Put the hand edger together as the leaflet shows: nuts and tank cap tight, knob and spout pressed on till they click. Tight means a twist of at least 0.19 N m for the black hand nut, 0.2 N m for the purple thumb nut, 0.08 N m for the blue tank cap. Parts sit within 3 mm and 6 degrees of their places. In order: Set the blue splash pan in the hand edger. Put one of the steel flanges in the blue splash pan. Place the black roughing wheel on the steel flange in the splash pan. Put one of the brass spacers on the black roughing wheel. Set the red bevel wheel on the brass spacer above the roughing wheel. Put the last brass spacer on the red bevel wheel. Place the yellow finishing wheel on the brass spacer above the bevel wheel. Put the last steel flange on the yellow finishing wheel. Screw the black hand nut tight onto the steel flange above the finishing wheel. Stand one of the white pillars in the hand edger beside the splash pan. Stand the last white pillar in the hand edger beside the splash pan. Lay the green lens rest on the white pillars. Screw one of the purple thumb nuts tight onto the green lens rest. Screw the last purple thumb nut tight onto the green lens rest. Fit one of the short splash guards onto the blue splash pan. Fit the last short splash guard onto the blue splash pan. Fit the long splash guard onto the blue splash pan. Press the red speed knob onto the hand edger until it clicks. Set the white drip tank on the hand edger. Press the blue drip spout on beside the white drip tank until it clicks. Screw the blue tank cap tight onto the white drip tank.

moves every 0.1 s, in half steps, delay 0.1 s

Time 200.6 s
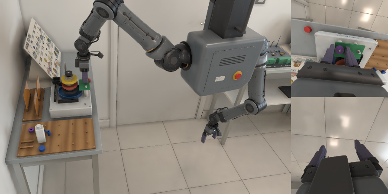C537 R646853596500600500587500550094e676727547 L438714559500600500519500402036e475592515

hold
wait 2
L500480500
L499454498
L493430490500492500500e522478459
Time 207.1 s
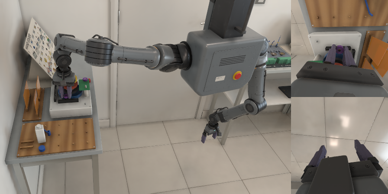C537 R646853596500600500587500550094e676727547 L422715522499600500401499488026e471622472

L550486553502404499500e499484512
L548484554500404500500e498482517
L546484553500406500500e496480522
L545484551502408499500e494488519
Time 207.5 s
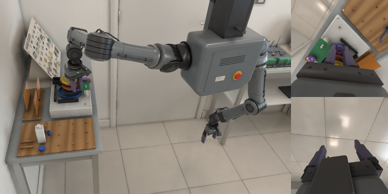C537 R646853596500600500587500550094e676727547 L433712534499600499434499425026e471618475

L540488542502420499500e496488518
L530492532502442499500e496492514
L516494518502464499500e497500506
L506496508
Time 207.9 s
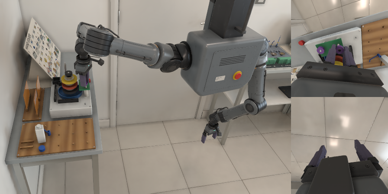C537 R646852596500600500587500550094e676727547 L441709543499600500481500402026e470615479

hold
hold
hold
L498508501499500498500
L498516501
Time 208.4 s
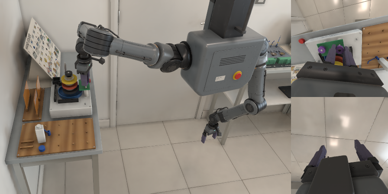C537 R646853596500600500587500550094e676727547 L441709543499600500484500401026e470616479

L500520500
L500518500
L500514500
L500508500500508500500
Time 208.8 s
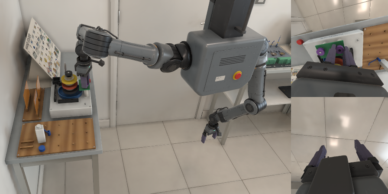C537 R646853596500600500587500550094e676727547 L441713543500600500484500401026e468618480

L500504500500550500500
L500504500500594500500
L500504500500612500500
L500504500500618500500
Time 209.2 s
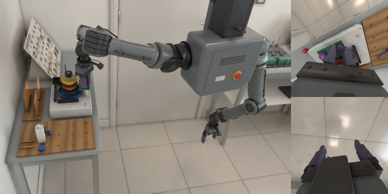C537 R646853596500600500587500550094e676727547 L441713543500600500450500414026e469616481

L500504500500618500500e506474515
L500504500500618500500
L500504500500618500500
L500504500500618500500
